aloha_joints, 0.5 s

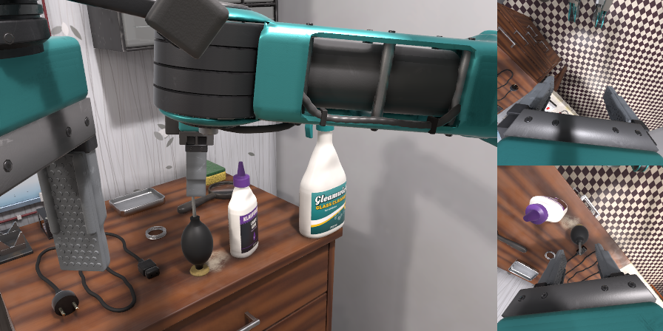R joints 97 -14 93 93 88 88 89, 442 -449 170, 9 2 -100, -22 98 0, 55. L joints 112 14 -89 89 112 -96 77, 410 -3 292, 0 0 -100, 0 100 0, 94. Torso joints 159. Camera 282 150 426, 12 -93 -36, -99 -11 -4
[1.958, 0.237, -1.549, 1.561, 1.947, -1.684, 1.351, 1.00, 1.701, -0.251, 1.629, 1.630, 1.536, 1.543, 1.546, 0.59, 0.159]

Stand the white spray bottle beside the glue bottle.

[1.958, 0.238, -1.549, 1.562, 1.947, -1.683, 1.351, 1.00, 1.880, -0.094, 1.534, 1.782, 1.360, 1.655, 0.968, 0.66, 0.159]
